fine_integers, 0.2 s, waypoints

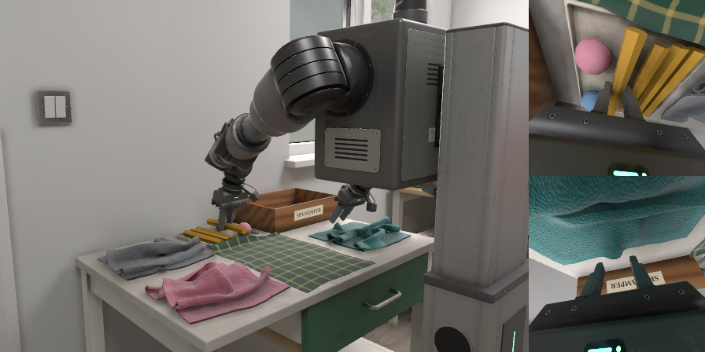R 490 -352 44, 57 0 -82, -1 100 0, 45. L 683 -26 41, 28 2 -96, -9 100 0, 22. Base. Camera -420 796 410, 74 -66 -15, -67 -74 0
49049,-35221,4385,-82,25291,16,4521,68279,-2593,4077,-1241,28593,178,2186,0,0,0

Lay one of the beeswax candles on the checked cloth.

49062,-35253,4475,-81,25290,18,4446,68247,-2676,5001,-1255,28607,184,31,2,0,2
